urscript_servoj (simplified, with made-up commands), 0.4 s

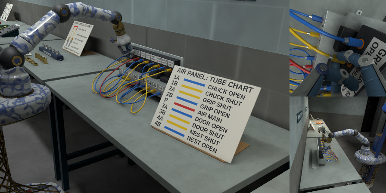R joints -12 49 -16 55 8 58 12, 738 31 192, 32 -7 -94, 92 -19 33, 17, tips 0 28 101, 11 0 143, -10 1 143. Torso joints 563. Base. Camera -236 -1452 609, 56 75 -36, 81 -59 2
servoj([-0.2089, 0.8577, -0.2754, 0.9621, 0.1361, 1.0160, 0.2137])
rq_move(225)
set_thumb([0.000, 0.028, 0.101])
set_index([0.011, 0.000, 0.143])
set_middle([-0.010, 0.001, 0.143])
set_torso([0.563])
set_base([0.000, 0.000, 0.0000])

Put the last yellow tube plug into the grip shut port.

servoj([-0.1512, 0.8520, -0.2131, 0.9463, 0.1468, 1.0241, 0.0397])
rq_move(232)
set_index([-0.007, -0.003, 0.133])
set_middle([0.008, -0.001, 0.132])
